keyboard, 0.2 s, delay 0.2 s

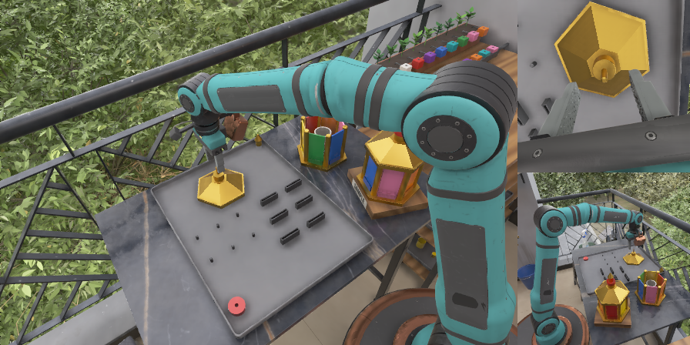R -175 638 689, 0 100 0, -55 0 83, 56. Camera 1479, -5 71 71, 100 8 0

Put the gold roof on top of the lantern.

> f23
